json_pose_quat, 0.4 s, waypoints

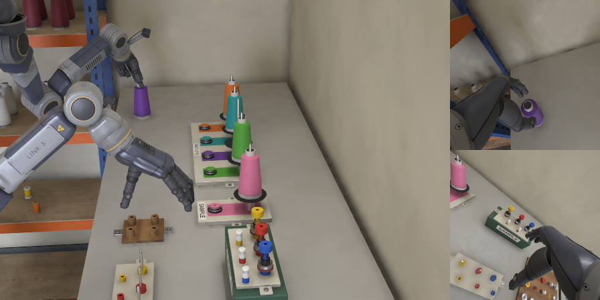R 478 -405 1087, 0 0 -100, 100 -1 0, 96, tips 15 -12 123, 21 106 124, 4 106 125, -13 107 122, -28 104 102. L 396 676 969, 34 6 -94, 17 -99 0, 55, tips 15 -12 125, 23 -82 126, 6 -82 125, -10 -40 66, -22 -39 59. Base. Camera 530 -1515 1693, 6 91 -41, 100 -8 -1
{"right": {"position": [0.478, -0.405, 1.087], "rotation": [0.002, -0.710, -0.704, 0.000], "gripper": 0.096, "thumb": [0.015, -0.012, 0.123], "index": [0.021, 0.106, 0.124], "middle": [0.004, 0.106, 0.125], "ring": [-0.013, 0.107, 0.122], "little": [-0.028, 0.104, 0.102]}, "left": {"position": [0.396, 0.676, 0.969], "rotation": [0.015, -0.981, -0.084, -0.173], "gripper": 0.055, "thumb": [0.015, -0.012, 0.125], "index": [0.023, -0.082, 0.126], "middle": [0.006, -0.082, 0.125], "ring": [-0.010, -0.040, 0.066], "little": [-0.022, -0.039, 0.059]}, "base": [0.000, 0.000, 0.000]}

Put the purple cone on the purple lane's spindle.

{"left": {"position": [0.396, 0.676, 0.940], "rotation": [0.016, -0.981, -0.084, -0.173], "gripper": 0.050, "thumb": [0.015, -0.016, 0.125], "index": [0.023, -0.078, 0.125], "middle": [0.006, -0.078, 0.125], "little": [-0.021, -0.039, 0.059]}}
